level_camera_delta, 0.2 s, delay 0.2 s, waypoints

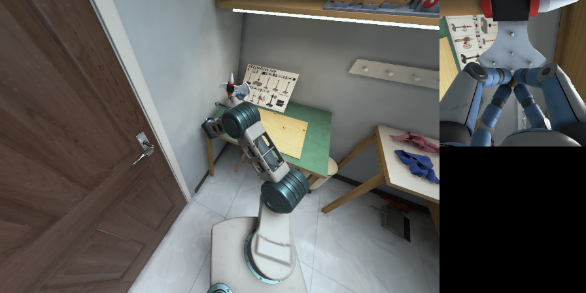R 135 469 771, 47 0 88, 65 -68 -34, 12, tips 0 -16 157, 15 0 157, 0 15 157, -16 0 157. Base. Camera 773, 0 77 64, 100 0 0

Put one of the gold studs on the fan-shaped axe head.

R503500507500500500488t500501499i496500498m500497499r503500499 B500500500
